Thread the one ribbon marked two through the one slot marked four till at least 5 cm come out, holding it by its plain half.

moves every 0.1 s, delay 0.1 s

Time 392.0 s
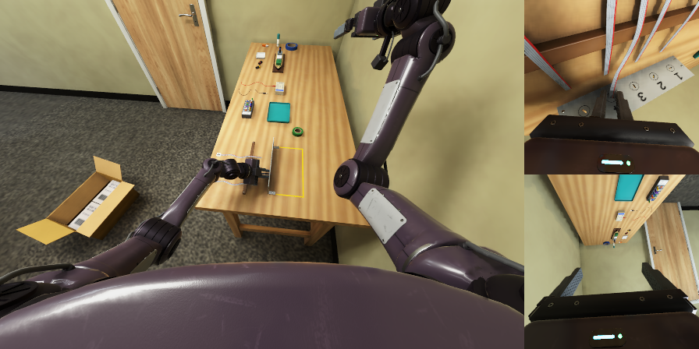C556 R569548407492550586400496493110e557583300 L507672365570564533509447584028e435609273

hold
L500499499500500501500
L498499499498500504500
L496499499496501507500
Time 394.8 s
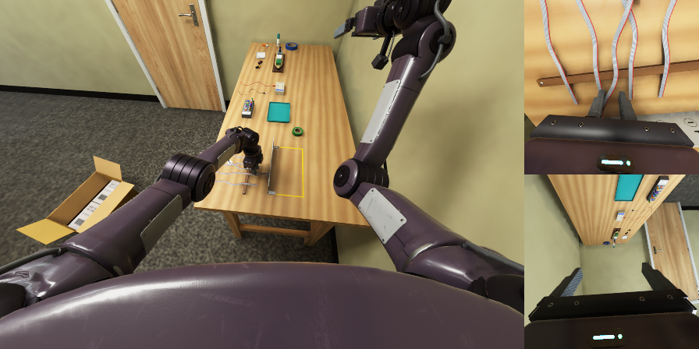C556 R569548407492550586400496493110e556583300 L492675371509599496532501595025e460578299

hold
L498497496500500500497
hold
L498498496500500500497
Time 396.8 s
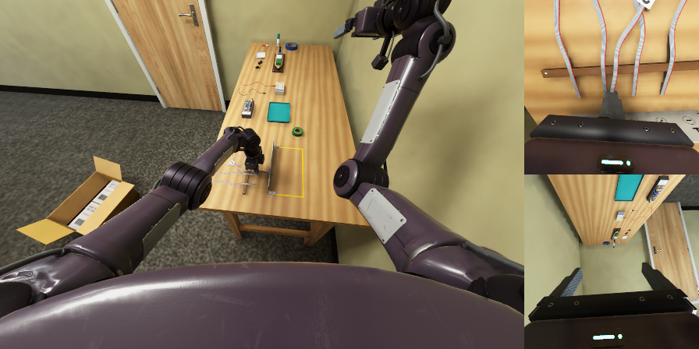C556 R569548407492550586400496493110e556584300 L494673368510600498521500598000e456586295

L513496490500491500500
L516497493500494500500
L516498494500496500500
L515499495
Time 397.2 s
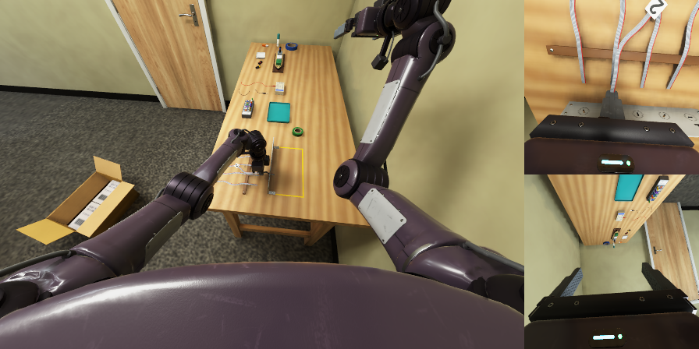C556 R569548407492550586400496493110e556584300 L501673365509600499511500599000e458588293

L512499496
L509498497
L506498497
L503498497
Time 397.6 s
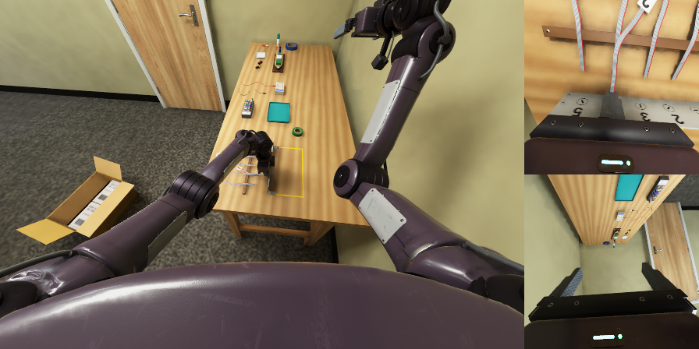C556 R569548407492550586400496493110e556584300 L505673365509600499511500599000e461587294

hold
hold
hold
hold
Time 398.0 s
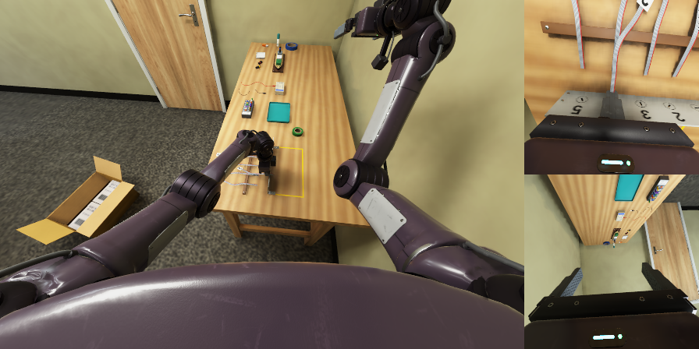C556 R569548407492550586400496493110e556584300 L506673365509600499511500599000e462587294

hold
L498498496
hold
hold
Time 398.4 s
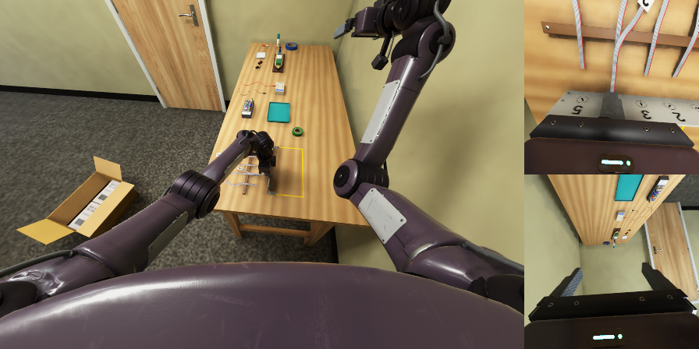C556 R569548407492550586400496493110e556583300 L506673364509600499511500599000e461587293

hold
L498498497
L498498497500500500530
hold
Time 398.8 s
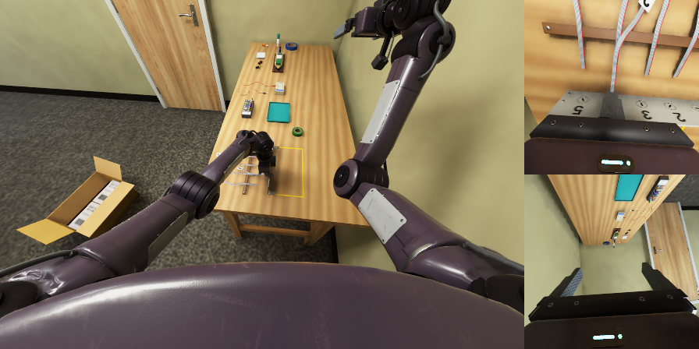C556 R569548407492550586400496493110e556584300 L506673364509600499511500599000e461587293

hold
hold
hold
hold
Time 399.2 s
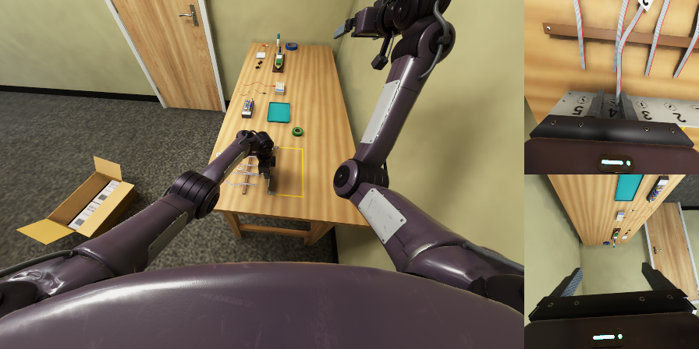C556 R569548407492550586400496493110e556584300 L506673364509600499511500599030e461587293

L498494498
L496487498
L493480498
L491474498
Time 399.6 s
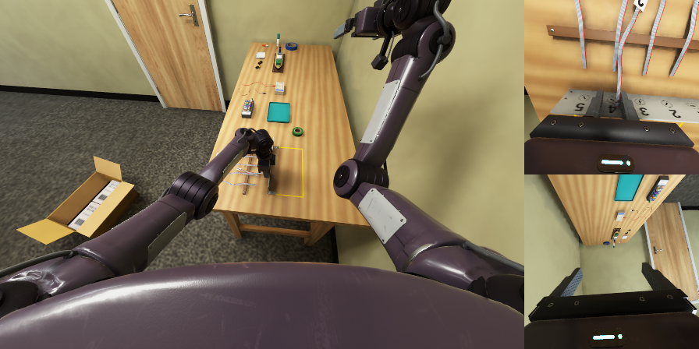C556 R569548407492550586400496493110e556583300 L504668365509600499511500599030e459589293

L489470498
L487467498
L486470499
L488476499
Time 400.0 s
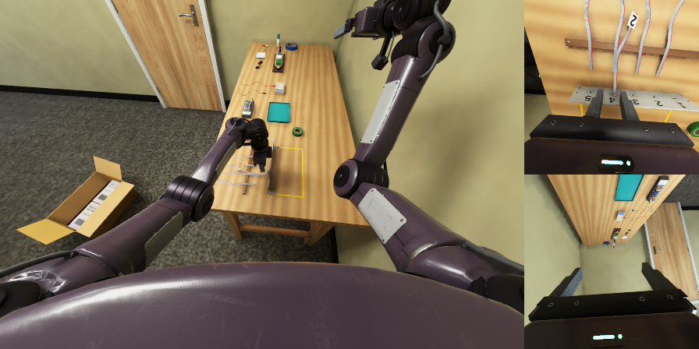C556 R569548407492550586400496493110e556584300 L499655365509600500511499599030e457590293

L492484499
hold
hold
hold
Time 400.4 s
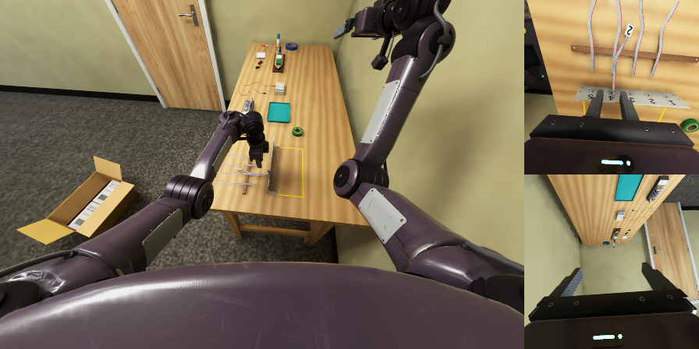C556 R569548407492550586400496493110e556583300 L498652365509600499511500599030e457589293

hold
hold
hold
hold
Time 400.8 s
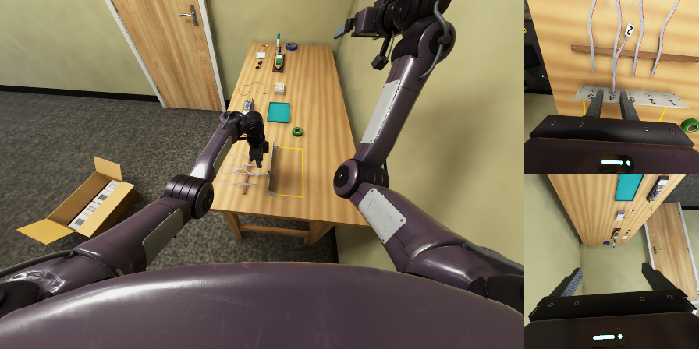C556 R569548407492550586400496493110e556584300 L498652365509600499511500599030e457589293

L500499498
hold
hold
L499498497
R498501498500499500460
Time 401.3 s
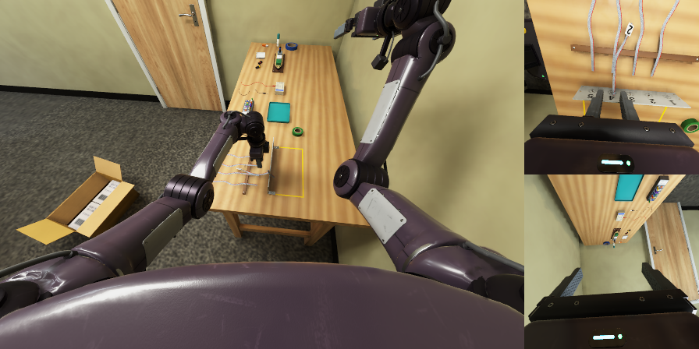C556 R569548407492550586400496493110e556584300 L498652365509600499511500599030e457589293

R495509495500497498460
R492520492499494496460
R488532489498490494500
R485540486497487492500
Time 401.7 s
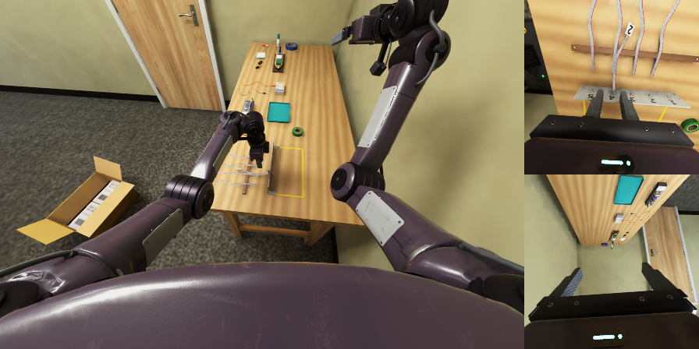C556 R567554405488551585401500486104e552588297 L498651365509600499511500599030e457589293

R483545485497487491460
R482546484497487491460
R482547483497487491468
R482546482497486491500
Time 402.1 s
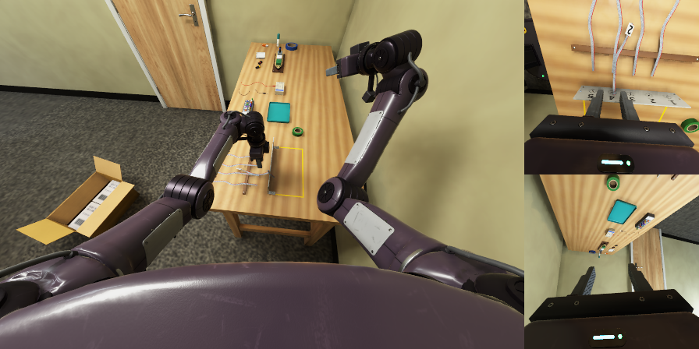C556 R560575399479557579407512467046e545596290 L498651365509600499511500599030e458589293

R482546482497486491500 L499499498
R482546482497487491500
R481546481497487491500
R481545480496486491500
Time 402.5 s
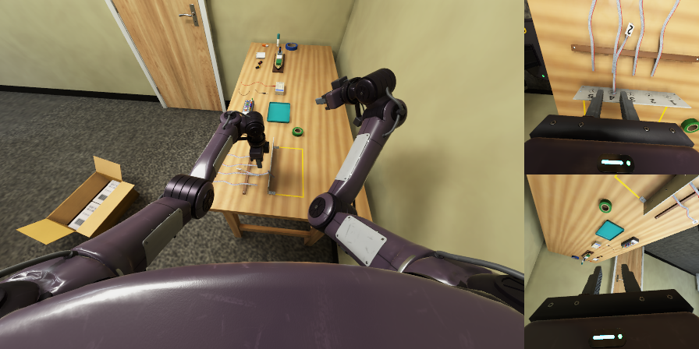C556 R552596392472564572418523448036e542602282 L498652365509600499511500599030e458589293

R480545480496486491500
R480545480497487492500
R480545479497487492500
R480544479497486491500
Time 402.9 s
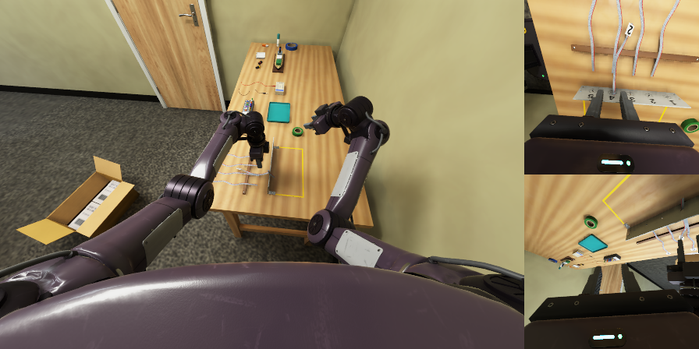C556 R544616383467571562433529431036e544609274 L498652365509600499511500599030e458589293

R479544479497486491500
R479544479497487491500
R479543478497487491500
R478543477497486492500
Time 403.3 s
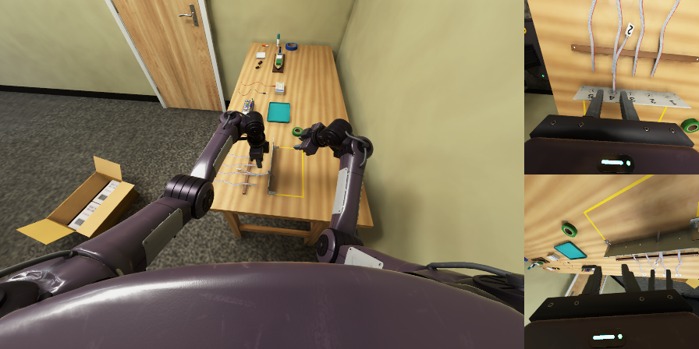C556 R535636375466579552454534418036e551615265 L498652365509600499511500599030e458589293

R478542477497486492500
R478540478498487491500
R480535480498488491500
R484528483498489493500
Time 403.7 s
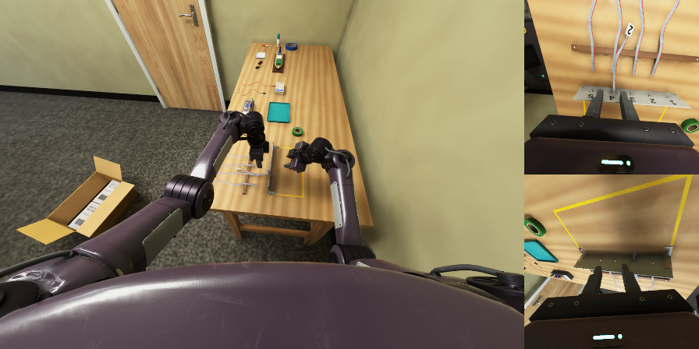C556 R525655365467585541476535409036e558617259 L498652365509600499511500599030e458589293

R488521486498491495500
R490516490499494496500
R492511493499497498500
R494507494
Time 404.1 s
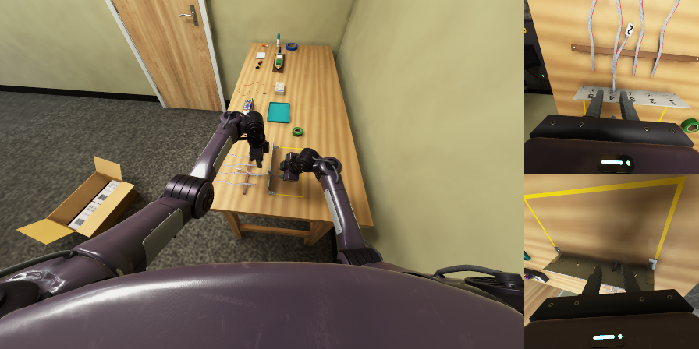C556 R520664360469588536490534407036e561617258 L498652365509600499511500599030e458589293

R497503496
hold
hold
R496502502499502499488
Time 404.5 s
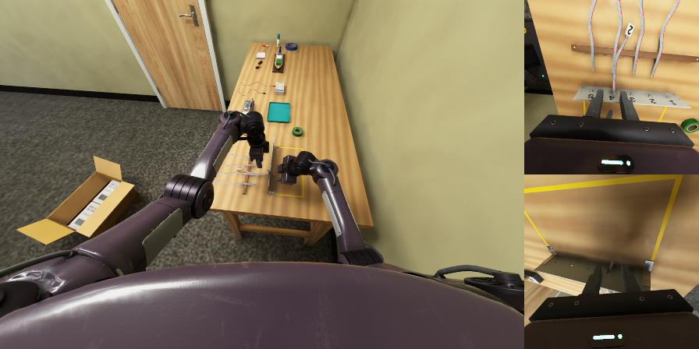C556 R519665359469588535490534406036e561617258 L498652365509600499511500599030e458589294

R491505505497503498500
R489509507495505496500
R488513508494506495500
R491514506493506495500
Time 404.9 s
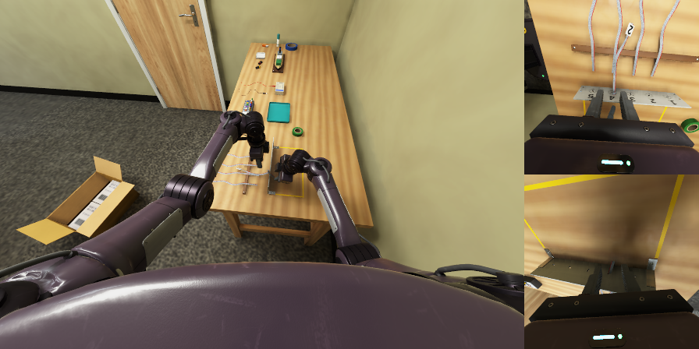C556 R516669362475592532486529405025e559615264 L498652365509600499511500599030e458589294

R494513503494506495500
R497510501496505496500
R498507500497503497500
R499505500
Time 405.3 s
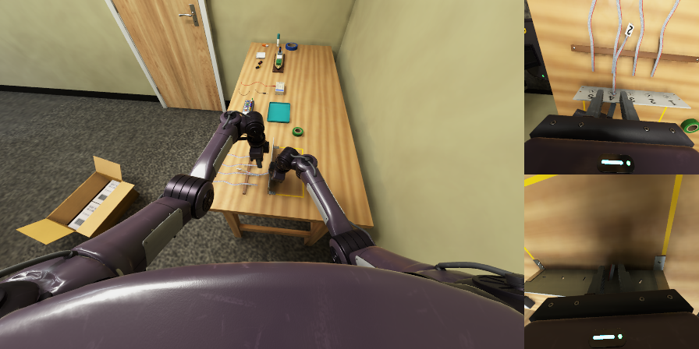C556 R514675364483595525480522405024e556613269 L498652365509600499511500599030e458589293

R499504500
hold
hold
R500499499
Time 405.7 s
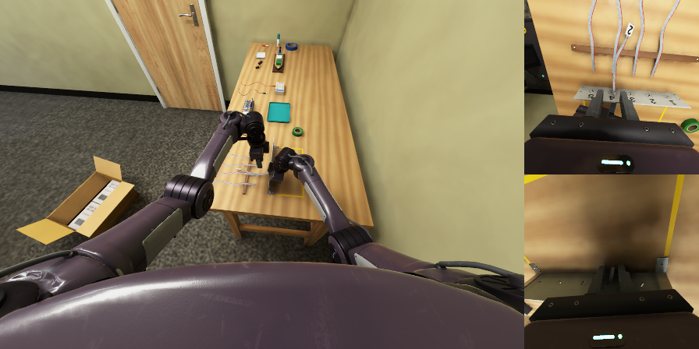C556 R513676364484596525480521404024e556613270 L498652365509600499511500599030e458589293

hold
hold
hold
R500499499500500500497
R500499499500500500496
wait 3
R499499498500500500497
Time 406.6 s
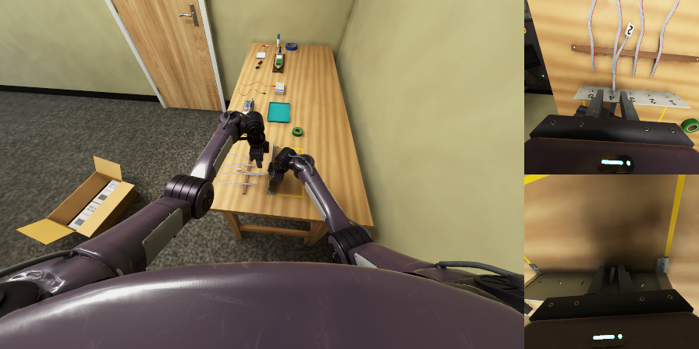C556 R513676364484596524480521404020e556613270 L498652365509600499511500599030e458589293

hold
R500499499500500500497
R500499499
R500499499500500500497
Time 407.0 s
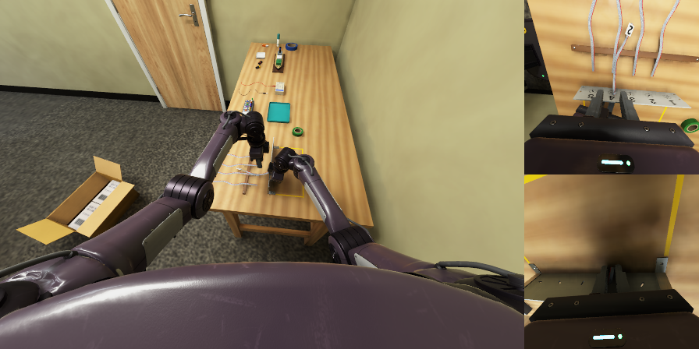C556 R513676364484596524480521404013e556613270 L498652365509600499511500599030e458589293

hold
R499499498500500500497
hold
hold
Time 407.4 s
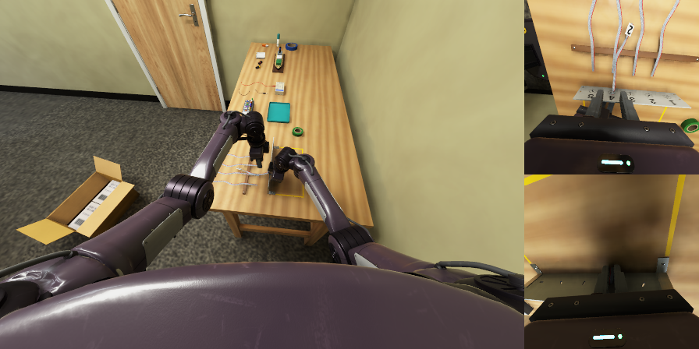C556 R513676364484596525479521404008e556613269 L498652365509600499511500599030e458589293

R500500497
R502500497
R505500496500500500496
R507500497
